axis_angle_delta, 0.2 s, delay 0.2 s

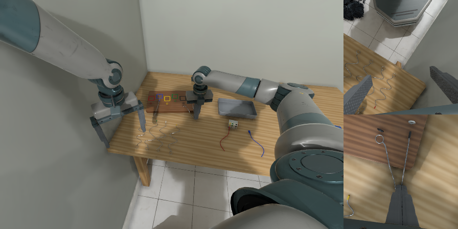R 577 -483 19, 0 0 -100, -42 -91 0, 0. L 515 -85 181, 0 0 -100, 0 100 0, 128. Camera 125 -46 640, 61 -37 -70, -52 -85 0

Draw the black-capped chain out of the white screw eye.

right position: 0.1 0.1 0.1; rotation: -0.47 -0.88 0.02 0.4; gripper: 1.6
left position: 0.0 0.0 0.0; rotation: -0.65 -0.76 -0.02 0.1
